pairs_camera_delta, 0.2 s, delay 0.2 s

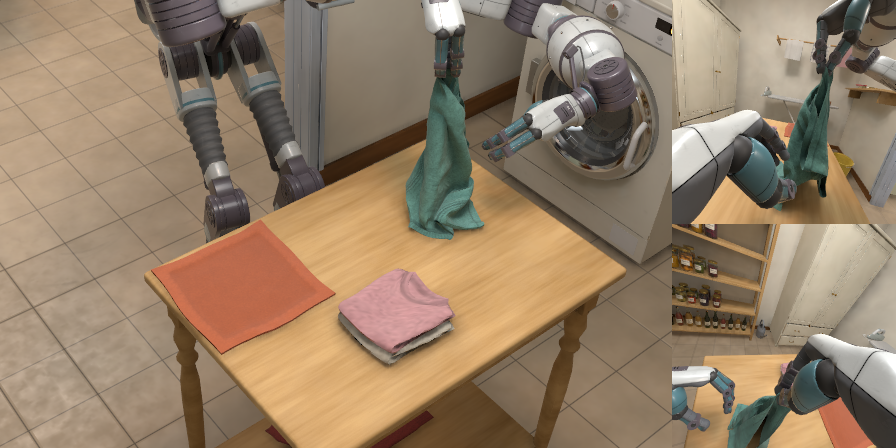R 209 -289 1743, 14 74 66, 6 65 -75, 0, tips 20 52 153, 30 63 155, 4 59 153. L 320 -162 1892, -74 40 54, 41 -37 84, 34, tips 21 -31 153, 30 -85 154, 6 -85 154. Base. Camera 2073, 3 -75 -66

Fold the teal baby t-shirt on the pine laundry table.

R: position x=+0 y=+0 z=+0 rotation rx=+0.1 ry=+0.0 rz=+0.0 thumb thumb_x=+6 thumb_y=+38 thumb_z=-19 index index_x=-2 index_y=-27 index_z=-14 middle middle_x=+3 middle_y=-10 middle_z=-6 | L: position x=-8 y=-5 z=-7 rotation rx=+12.3 ry=-3.8 rz=+7.1 grip=+1 thumb thumb_x=+0 thumb_y=+0 thumb_z=+0 index index_x=+0 index_y=+0 index_z=+0 middle middle_x=+0 middle_y=+0 middle_z=+0
